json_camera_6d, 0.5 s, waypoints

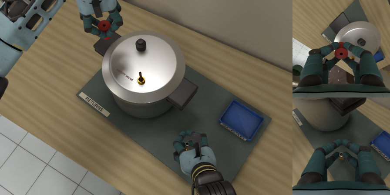R 111 116 714, -13 -40 91, 97 -22 4, 0, tips 19 -5 131, 19 8 131, -19 11 131, -19 -12 131. L -103 -173 645, 5 40 92, 98 -21 4, 8, tips 19 12 130, 19 -13 130, -19 -6 131, -19 8 130. Base. Camera 807, -5 -40 -92
{"right": {"position": [0.111, 0.116, 0.714], "rotation": [-0.185, -0.891, -0.415, 0.974, -0.223, 0.045], "gripper": 0.000, "thumb": [0.019, -0.005, 0.131], "index": [0.019, 0.008, 0.131], "middle": [-0.019, 0.011, 0.131], "ring": [-0.019, -0.012, 0.131]}, "left": {"position": [-0.103, -0.173, 0.645], "rotation": [-0.207, -0.894, 0.398, 0.977, -0.208, 0.042], "gripper": 0.008, "thumb": [0.019, 0.012, 0.130], "index": [0.019, -0.013, 0.130], "middle": [-0.019, -0.006, 0.131], "ring": [-0.019, 0.008, 0.130]}, "base": [0.000, 0.000, 0.000]}

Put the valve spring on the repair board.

{"right": {"position": [0.113, 0.128, 0.741], "rotation": [-0.185, -0.891, -0.415, 0.974, -0.223, 0.044], "gripper": 0.000, "thumb": [0.019, -0.003, 0.130], "index": [0.019, 0.004, 0.130], "middle": [-0.019, 0.005, 0.129], "ring": [-0.019, -0.006, 0.129]}, "left": {"position": [-0.103, -0.173, 0.645], "rotation": [-0.207, -0.893, 0.399, 0.977, -0.208, 0.042], "gripper": 0.000, "thumb": [0.018, 0.004, 0.127], "index": [0.022, -0.002, 0.125], "middle": [-0.016, 0.002, 0.127], "ring": [-0.016, 0.003, 0.128]}, "base": [0.000, 0.000, 0.000]}
